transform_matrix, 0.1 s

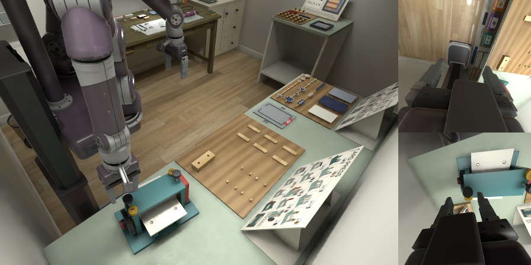R -63 -365 1072, -5 1 -100, 100 -7 -5, 59. L 411 -42 1148, 0 0 -100, 0 -100 0, 94. Base. Camera -198 -769 1679, 53 49 -69, 71 -70 5
right matrix: 0.072 0.996 -0.053 -0.063 0.997 -0.071 0.012 -0.365 0.009 -0.053 -0.999 1.072; gripper: 0.059
left matrix: 1.000 0.000 0.000 0.411 0.000 -1.000 0.003 -0.042 0.000 -0.003 -1.000 1.148; gripper: 0.094
base: 0.000 0.000 0.000

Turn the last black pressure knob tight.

right matrix: 0.070 0.996 -0.060 -0.054 0.997 -0.070 0.013 -0.365 0.009 -0.061 -0.998 1.113; gripper: 0.080
left matrix: 1.000 0.000 -0.001 0.412 0.000 -1.000 0.002 -0.042 -0.001 -0.002 -1.000 1.148
